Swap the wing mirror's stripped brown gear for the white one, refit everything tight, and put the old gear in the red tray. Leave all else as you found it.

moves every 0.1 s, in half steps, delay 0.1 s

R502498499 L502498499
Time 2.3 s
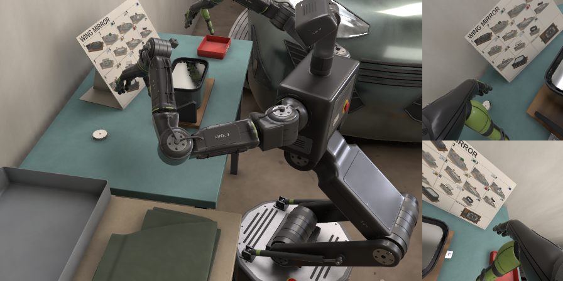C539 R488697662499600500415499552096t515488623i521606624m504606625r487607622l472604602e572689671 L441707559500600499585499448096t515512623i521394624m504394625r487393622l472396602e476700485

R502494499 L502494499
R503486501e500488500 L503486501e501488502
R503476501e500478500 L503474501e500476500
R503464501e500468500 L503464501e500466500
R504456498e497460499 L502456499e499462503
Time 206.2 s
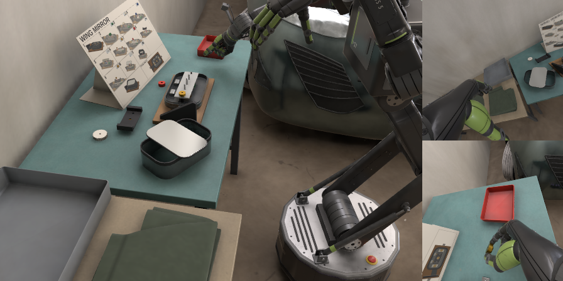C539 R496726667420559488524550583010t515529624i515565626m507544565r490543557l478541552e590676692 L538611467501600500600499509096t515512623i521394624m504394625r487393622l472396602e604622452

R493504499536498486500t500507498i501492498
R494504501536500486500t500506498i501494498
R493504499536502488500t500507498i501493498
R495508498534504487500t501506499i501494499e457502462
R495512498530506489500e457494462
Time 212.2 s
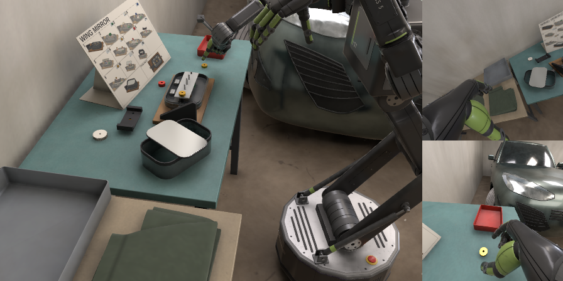C539 R498723661459588523550501586038t515510625i515584626m507544574r490540566l478539559e564664671 L538612467501600500600499509096t515512623i521394624m504394625r487393622l472396602e604622452

R528454464470538463500e471456454
R525462472474532470500e477460462
R518468477476524476500e483462466 Le496502502
R515476485481518482500e489470474
R510482489488514488500e493478479
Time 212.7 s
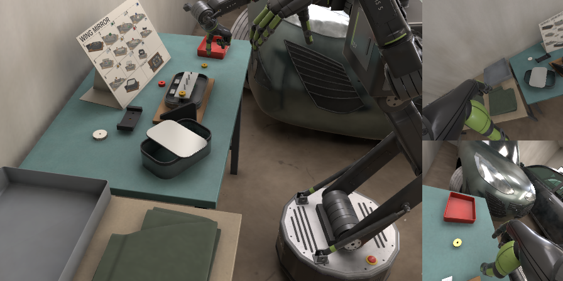C539 R505713651495600506575500567039t515509625i515584625m507544574r490540566l478539559e557652660 L538612467501600500600499509096t515512623i521394624m504394625r487393622l472396602e604622452

R507492495493508494500e494490487
hold
hold
hold
hold
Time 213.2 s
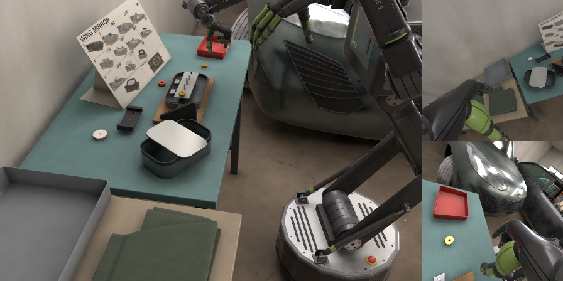C539 R507710648500600500579500562039t515509625i515584625m507544574r490540566l478539559e556649658 L538612467501600500600499509096t515512623i521394624m504394625r487393622l472396602e604622452

hold
R503498503
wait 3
Rt500499500i500501500
Rt500495500i501506501m499500510
Rt500488500i504513500m498509530
Rt500483499i506518499m499536547
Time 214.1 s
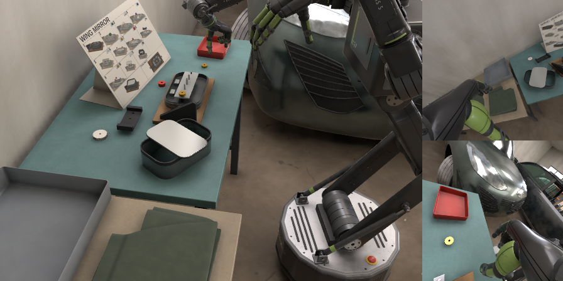C539 R507710649500600500579500562044t515507625i516588626m506543580r490540566l478539559e556649659 L538612467501600500600499509096t515512623i521394624m504394625r487393622l472396602e604622452

Rt500483498i506513499m500559539
Ri505508498m501547520
Rm501529503
Rm501512499
hold
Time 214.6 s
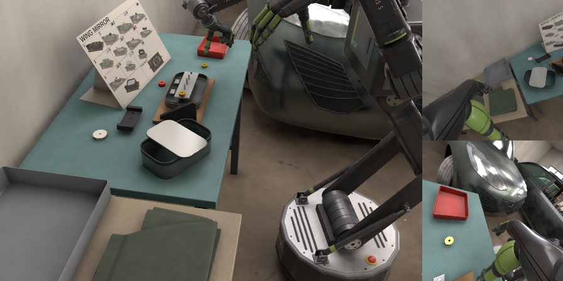C539 R507710649500600500579500562096t515488623i523602626m506602626r490540566l478539559e556649658 L538612467501600500600499509096t515512623i521394624m504394625r487393622l472396602e604622452

R505498496500508500500t500510502i500492500m500488500
R511496480500524500500t500512501i500491499m500487500e493498484
R517496460500544500500t500515501i500491499m500488500e491490474
R524494439501566502500t500511500i501491499m500488500e491492475
R531490421501586502500t500512500i500487500m500488500e493492484
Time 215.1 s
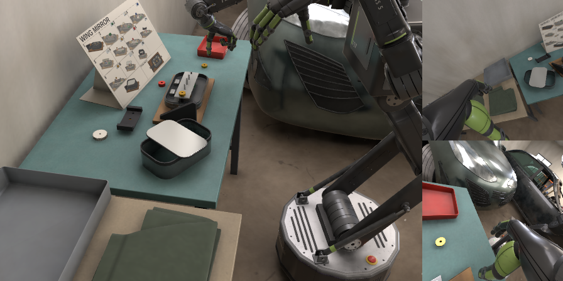C539 R509710642500600500591500541075t515502625i523592625m506592625r490540566l478539559e555648656 L538612467501600500600499509096t515512623i521394624m504394625r487393622l472396602e604622452

R536490408500602500500t500512500i500487500m500488500e502496504
R539490404500608500500t500511500i500488500m500488500
R538490407498606501500t500510500m500489500
R536490412497600499500t500509500m500495500
R533490422497590499500t500503500i500496500m500497500
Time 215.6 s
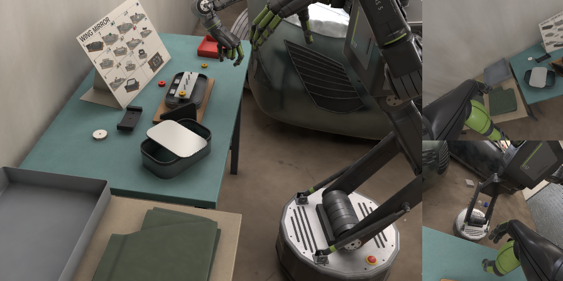C539 R518708617499600501587501451040t515518625i524574625m506573625r490540566l478539559e557646660 L538612467501600500600499509096t515512623i521394624m504394625r487393622l472396602e604622452

R527492433498576501500t500503500
R521492445496562502500t500502499i500498500m500497499
R518494457496548502500t500502500m500499500
R513494470498534501500
R508496483498522501500
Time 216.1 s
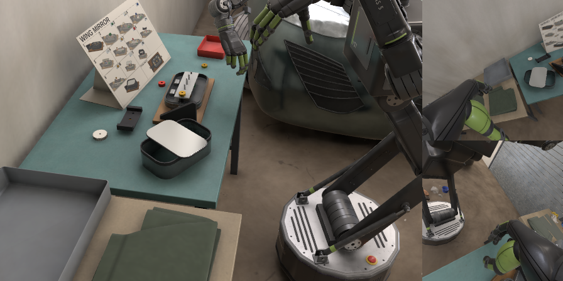C539 R524707602500600500545500410033t515523624i524571625m506570625r490540566l478539559e563644671 L538612467501600500600499509096t515512623i521394624m504394625r487393622l472396602e604622452

R504498494
hold
R503498501
hold
B502500500
B509501500
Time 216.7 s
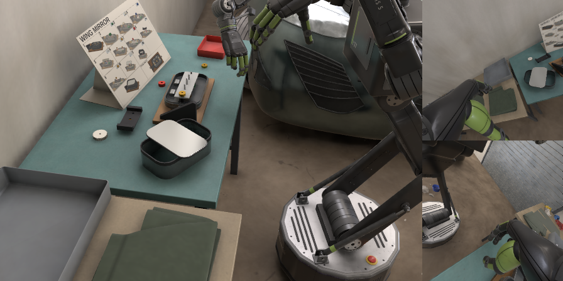C539 R524707600500600500538500408033t515523625i524571625m506571625r490540566l478539559e564643672 L538612467501600500600499509096t515512623i521394624m504394625r487393622l472396602e604622452

B520502500
B530502499
B539503499
B546504499
B551504499
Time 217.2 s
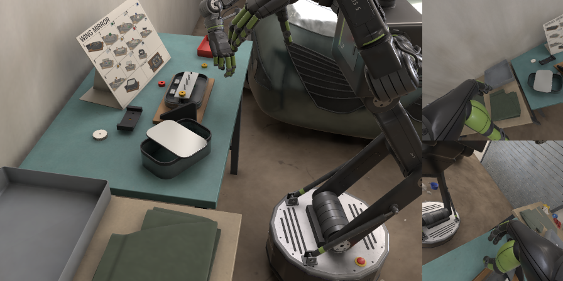C539 R510706598500600500538500408033t515523625i524571625m506571625r490540566l478539559e552644670 L524611465501600500600499509096t515512623i521394624m504394625r487393622l472396602e592622450

B552504499
B551504499
B548503499
B543503499
B535503499
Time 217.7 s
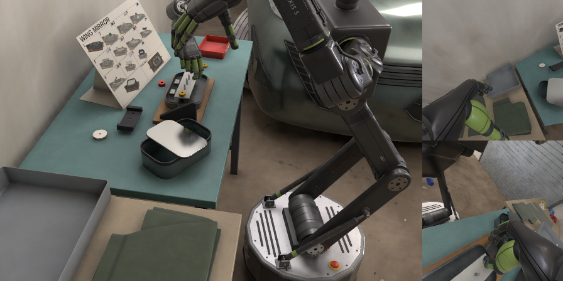C539 R482707594500600500538500408033t515523625i524571625m506571625r490540566l478539559e526643666 L496612461501600500600499508096t515512623i521394624m504394625r487393622l472396602e565622446

B526502499
B515501500
hold
hold
hold
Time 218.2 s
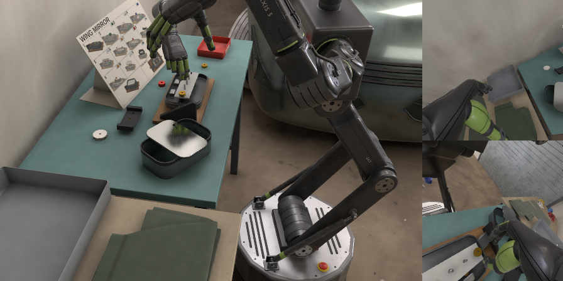C539 R473707593500600500538500408033t515523625i524571625m506571625r490540566l478539559e514643665 L486612459501600500600499508096t515512623i521394624m504394625r487393622l472396602e553622444

hold
hold
hold
hold
hold
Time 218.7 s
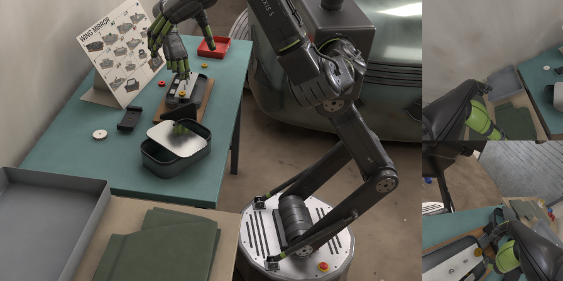C539 R473707593500600500538500407033t515523625i524571625m506571625r490540566l478539559e514644664 L486612459501600500600499508096t515512623i521394624m504394625r487393622l472396602e553622444

hold
hold
R500516500
R500532500
R502540499
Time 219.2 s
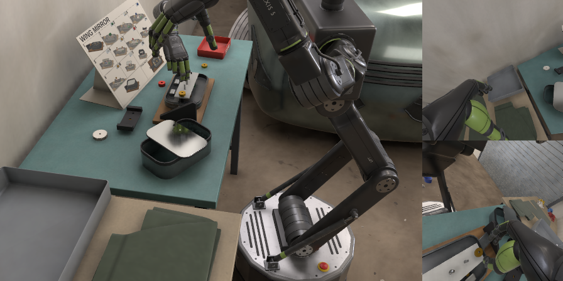C539 R473709593500600500538500407033t515523625i524571625m506571625r490540566l478539559e514644664 L487611459501600500600499508096t515512623i521394624m504394625r487393622l472396602e553622444

R502538499
R502530499
R503518501
R503508501
R503504501
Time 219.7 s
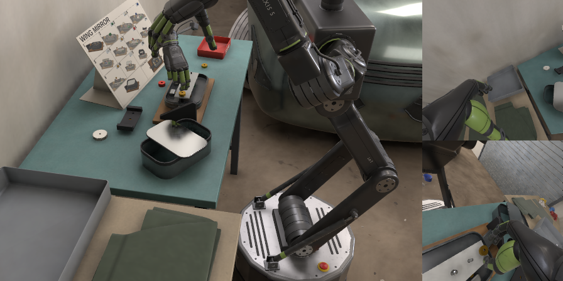C539 R473717592500600500538500407033t515523625i524571625m506571625r490540566l478539559e513648663 L487612459501600500600499508096t515512623i521394624m504394625r487393622l472396602e553622444

hold
hold
hold
R501508502501500502500
R499520503
R501526502
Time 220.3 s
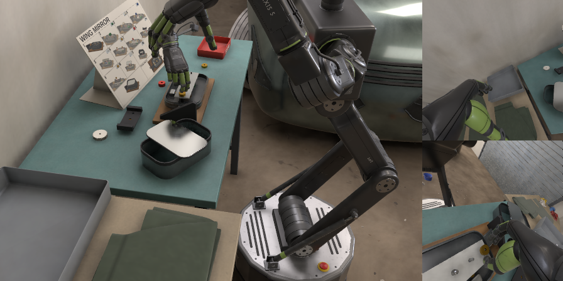C539 R473719592499600500538500408033t515523625i524571625m506571625r490540566l478539559e513649663 L487612459501600500600499508096t515512623i521394624m504394625r487393622l472396602e553622444

R503524501t500506500i500496500m500495500
R503520503502500499500
R501514502i500496500m500495500
R501508502t500505500i500495500m500499500
Rt500505500i500501500
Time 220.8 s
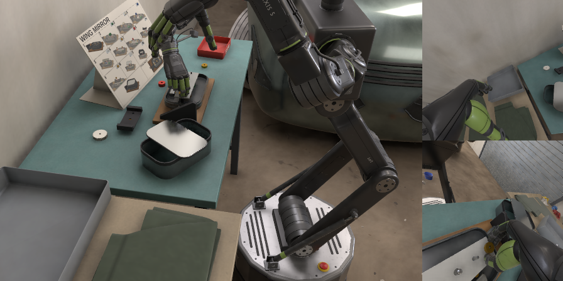C539 R473725592500600501538501407023t515529625i524568625m506566626r490540566l478539559e512652662 L487612459501600500600499508096t515512623i521394624m504394625r487393622l472396602e553622444

Ri500501500m500501500
R502498504t500501500i500499500m500499500
Rt500507497i499493498m500494498r500501499l501500499
Rt501515494i498488497m500490496r500500497l501500497
R503498501498494501500t502521492i498486496m500487495
R501498502498454501500r500500497
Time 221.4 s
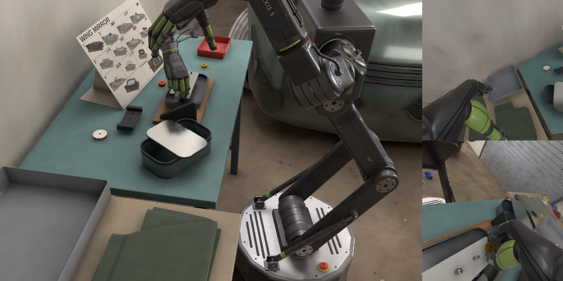C539 R473725592500600501538501407018t515533624i524567625m506566625r490540565l479539558e512652662 L487612459501600500600499508096t515512623i521394624m504394625r487393622l472396602e553622444

R500496500500412500500m500489496r500500497l501500498
R500498500502392499500r500500497l501501498
R500498500500388500500r500500497l501501498
R500496500500388500500r500500497l500500498
R503496501502388499500e477492408
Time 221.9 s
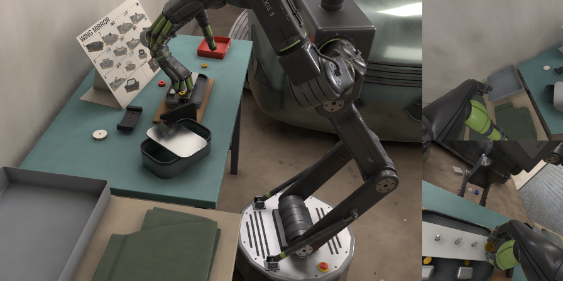C539 R473725591499600500591501458017t515534624i524566625m506565625r491540560l479540555e503655644 L486612459501600500600499508096t515512623i521394624m504394625r487393622l472396602e553622444

R503496501502390499500r499501498l500500498
R503496501500388500500
R503496503500388500500
R503496503502390499500i498489497r500501499l500501499
R503496503502390499500
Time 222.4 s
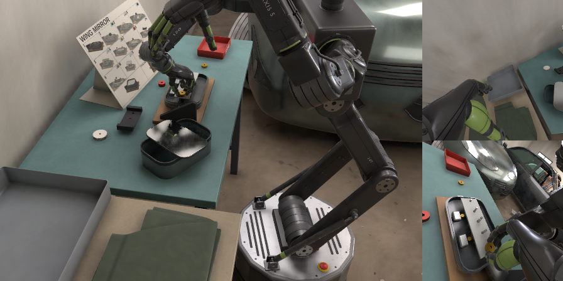C539 R473725591499600500582501557017t515533624i524565625m506565625r490541558l479540552e499652627 L487612459501600500600499508096t515512623i521394624m504394625r487393622l472396602e553622444

R504496505499390498500e501464497
R502496505499388498500r500501499l500501499
R502498505500390500500
R503496507500390500500
R503496507499388498500t504522492m500491496r500501499
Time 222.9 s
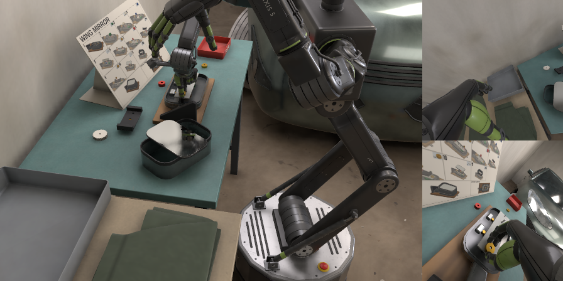C539 R474725591500600501492499600017t514532624i524564625m506564625r490542556l478542551e500643628 L487612459501600500600499508096t515512623i521394624m504394625r487393622l472396602e553622444

R501498508499390498500
R501498508497390499500
R501498506497390499500e529490590
R501498506497390499500e539514608
R501498506497388499500e551532622
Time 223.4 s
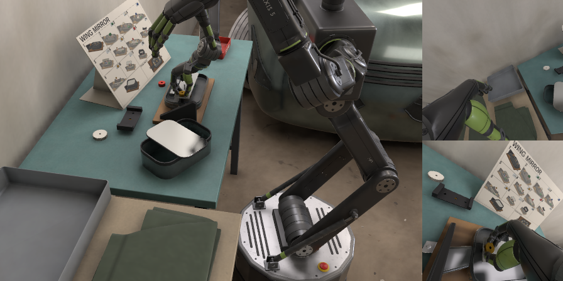C539 R474725591500600501410500544017t516532624i524564625m506563625r490543556l478542551e505636645 L487612459501600500600499508096t515512623i521394624m504394625r487393622l472396602e553622444

R501498506497388499500t501517495i499493498m500494498
R501498506497390499500t500506498i499497499m500498499
R502500504497398499500t499499500i500501500m500501500
R499498503496434500500t499496500i500502500m500503500
R501498502496476500500t499494500i500504500m500504500
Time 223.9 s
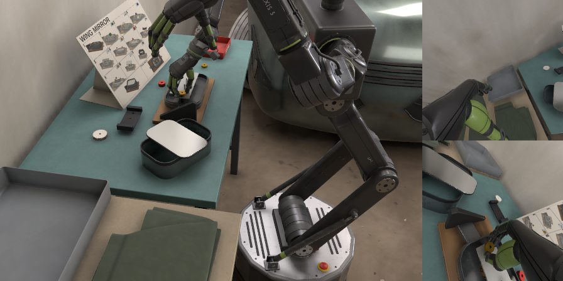C539 R474725592500600502415501447019t518532624i524566625m506565625r490543556l478542551e517637667 L487612460501600500600499508096t515512623i521394624m504394625r487393622l472396602e553622444

Rt499496500m500504500
R503498501t499496500i500502500m500502500r500500501
R503498501500504500500t499498500i499499500r500497503l500499501
R504498498500538500500i499499500r500498506l500498505e492520497
R503498497500580500500t499499500r500499504l500499504
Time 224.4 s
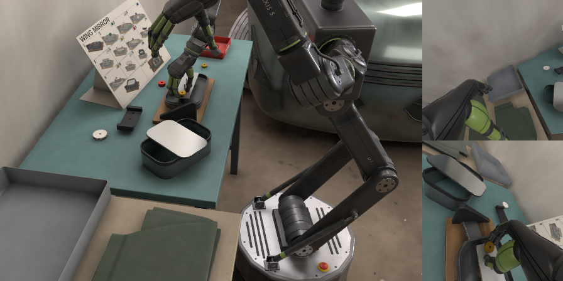C539 R474725592499600501421500439029t516525624i524570625m506569625r490542557l478541551e518635667 L487612460501600500600499508096t515512623i521394624m504394625r487393622l472396602e553622444

R501496497500600500500r500500503l501499506e468556466
R501496497501604502500m500501500r500500502
R504494498501606502500l501499504
R502490499501606502500r500500502l500500502
R502490499502604499500r500500502e460508415
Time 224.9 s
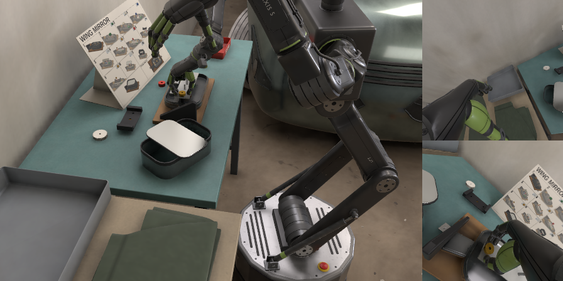C539 R474724592500600500402500520030t515524624i523569625m506569625r490540563l479539558e509646657 L487612459501600500600499508096t515512623i521394624m504394625r487393622l472396602e553622444

R502490499502604499500r500500502l500500501e466504414
R502490499503606501500r500500502e473504420
R502496499502604499500e479496424
R502498499502604499500e486482428
R501496502503604501500e491480434
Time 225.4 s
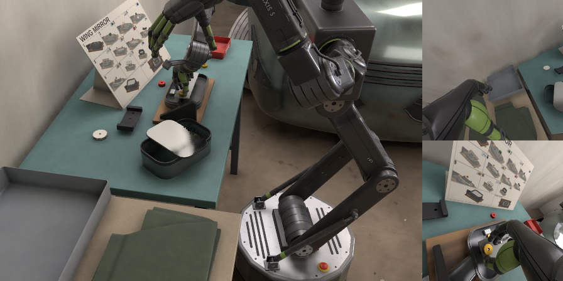C539 R474723591500600500462500592030t515524624i523569625m506570625r490540565l479539560e501647636 L487612459501600500600499508096t515512623i521394624m504394625r487393622l472396602e553622444

R501496502501604502500e493496450
R498496501500604500500t500504500i500495500m500496500
R499506503500604500500t500505500
R499516503500602500500i500495500m500496500
R499512503501602502500t499504500i500495500m500495500
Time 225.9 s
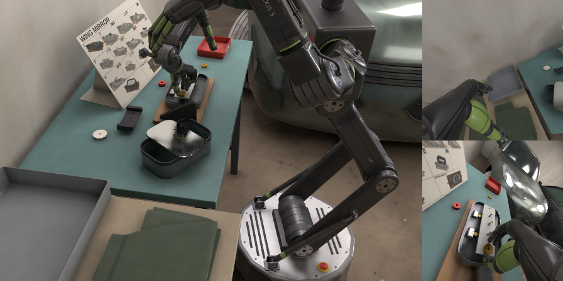C539 R473723591500600500556500583024t516527624i524565625m506567625r490540566l479539560e499649626 L487612459501600500600499508096t515512623i521394624m504394625r487393622l472396602e553622444

R501504502501598502500t499504500i500499500m500500501
R501498502498564501500m500500499
R500498500498524501500t500499500i500498499m500498499
Rt501507498i499493498m500493498l500500499
R503498501t502515495i498489497m499489497r500500497l500500497
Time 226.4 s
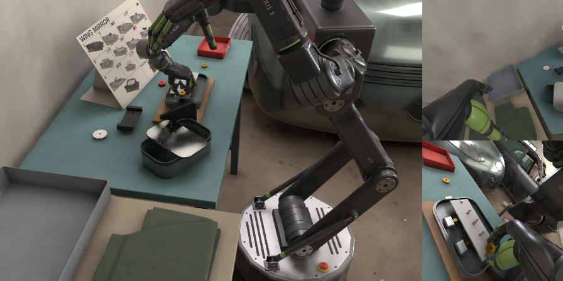C539 R473725591500600500595500530020t515531624i524565626m507568626r490540566l479539560e500654630 L487611460501600500600499508096t515512623i521394624m504394625r487393622l472396602e553622444

Rt502522492i498486496m499486495l501500497
R500498500498494501500i498487496
R502498499498460501500m500488495r500500497l501501498
R504498498498420501500l501500498
R504498498500398500500r500500497l500500498e497474473
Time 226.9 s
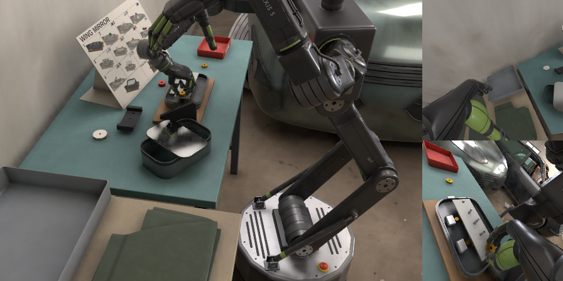C539 R473725591500600500591500540016t515533624i525563625m506565625r491540562l479539557e500654629 L487612459501600500600499508096t515512623i521394624m504394625r487393622l472396602e553622444

R504498498500394500500r500500497l500500498
R504498500500394500500
R504498500500392500500r499501497l500501498
R505498502500392500500
R505498502499394498500
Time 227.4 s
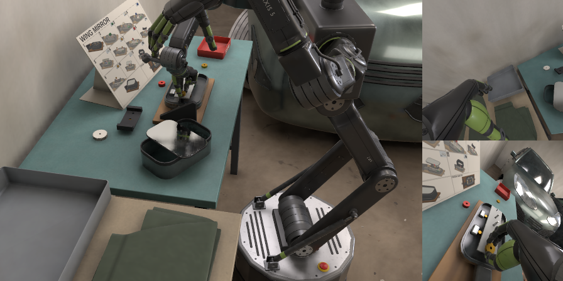C539 R474725591500600500520500598016t516533624i525563625m507565625r490540558l479540553e499646627 L487612459501600500600499508096t515512623i521394624m504394625r487393622l472396602e553622443

R506498504499394498500r500501499l500501498e511460535
R504498505500394500500
R504498505500394500500
R505498507499394498500t500521492m499490496r500502499e522484575
R503498507499394498500e530498592
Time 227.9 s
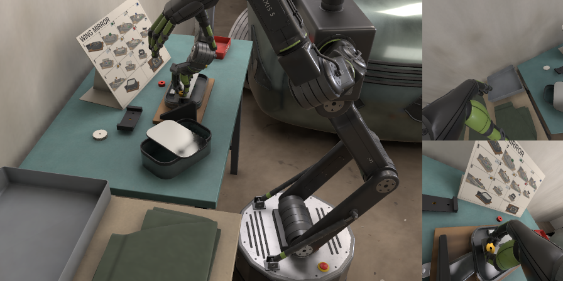C539 R474725591500600500430500572016t516532624i524562625m507565625r490542556l478541551e503637637 L487612459501600500600499508096t515512623i521394624m504394625r487393622l472396602e553622444

R503500507498394501500e539516603
R503500507498394501500e549532612
R501498508500394500500t500517494i498491497m500492497e553524601
R501500508500394500500t500506498i499496499m500497499e547496567
R501500506498400501500t500499500i500501500m500501500e532466534
